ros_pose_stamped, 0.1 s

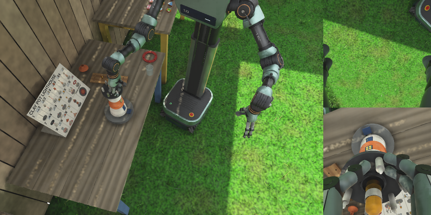R 666 -220 314, 5 1 -100, 100 6 5, 20, tips 0 -19 145, 12 18 147, -12 19 147. L 467 511 338, 1 -1 -100, -83 -56 0, 126, tips 0 79 143, 12 -78 144, -12 -78 144. Base. Camera 1168 414 1444, -42 -26 -87, -54 84 0
right_pose: {position: {x: 0.6664, y: -0.2201, z: 0.3145}, orientation: {x: 0.684, y: 0.729, z: 0.018, w: 0.014}}
right_gripper: {position: 0.0202}
right_thumb: {thumb_x: 0.0000, thumb_y: -0.0188, thumb_z: 0.1455}
right_index: {index_x: 0.0115, index_y: 0.0179, index_z: 0.1470}
right_middle: {middle_x: -0.0115, middle_y: 0.0190, middle_z: 0.1468}
left_pose: {position: {x: 0.4666, y: 0.5114, z: 0.3383}, orientation: {x: 0.883, y: -0.469, z: 0.006, w: 0.004}}
left_gripper: {position: 0.1261}
left_thumb: {thumb_x: 0.0000, thumb_y: 0.0792, thumb_z: 0.1429}
left_index: {index_x: 0.0115, index_y: -0.0780, index_z: 0.1442}
left_middle: {middle_x: -0.0115, middle_y: -0.0779, middle_z: 0.1441}
base: {forward: 0.0000, left: 0.0000, turn_left: 0.000}

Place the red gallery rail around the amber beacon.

right_pose: {position: {x: 0.6666, y: -0.2200, z: 0.3147}, orientation: {x: 0.684, y: 0.729, z: 0.019, w: 0.014}}
right_gripper: {position: 0.0232}
right_thumb: {thumb_x: 0.0000, thumb_y: -0.0200, thumb_z: 0.1454}
right_index: {index_x: 0.0115, index_y: 0.0201, index_z: 0.1470}
right_middle: {middle_x: -0.0115, middle_y: 0.0197, middle_z: 0.1468}
left_pose: {position: {x: 0.4664, y: 0.5114, z: 0.3384}, orientation: {x: 0.883, y: -0.469, z: 0.006, w: 0.004}}
left_thumb: {thumb_x: 0.0000, thumb_y: 0.0797, thumb_z: 0.1429}
left_index: {index_x: 0.0115, index_y: -0.0776, index_z: 0.1448}
left_middle: {middle_x: -0.0115, middle_y: -0.0775, middle_z: 0.1447}
base: {forward: -0.0001, left: 0.0000, turn_left: 0.000}
